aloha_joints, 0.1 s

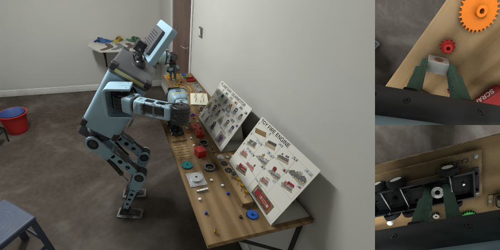R joints 122 29 -95 132 -93 86 88, 342 -79 46, 0 1 -100, -25 97 1, 20. L joints 124 100 -99 74 91 -83 -75, 310 747 29, 1 0 -100, 76 65 1, 35. Torso joints 344. Base. Camera 375 -1481 871, 3 86 -51, 100 -2 4
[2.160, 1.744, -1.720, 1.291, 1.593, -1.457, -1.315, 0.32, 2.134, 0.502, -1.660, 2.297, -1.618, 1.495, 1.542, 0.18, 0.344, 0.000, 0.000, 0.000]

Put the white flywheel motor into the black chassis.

[2.160, 1.744, -1.720, 1.291, 1.593, -1.457, -1.315, 0.23, 2.134, 0.503, -1.660, 2.297, -1.618, 1.495, 1.542, 0.32, 0.344, 0.000, 0.000, 0.000]
